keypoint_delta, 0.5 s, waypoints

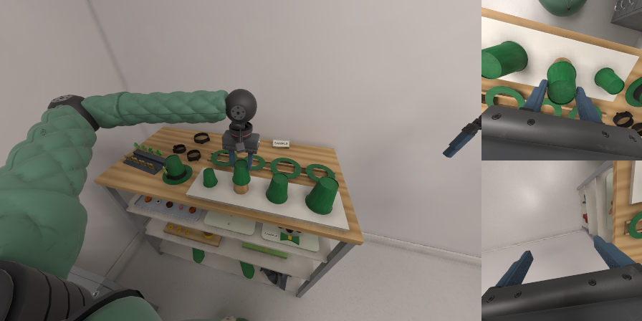R 646 274 347, 0 100 0, -97 0 25, 110. L 0 373 426, 1 100 1, -97 0 25, 50. Base. Head 14 39. Camera 516, 0 64 77, 100 0 0

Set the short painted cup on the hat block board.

R500500501 L499548496504501499495501502 B500500500 E501500
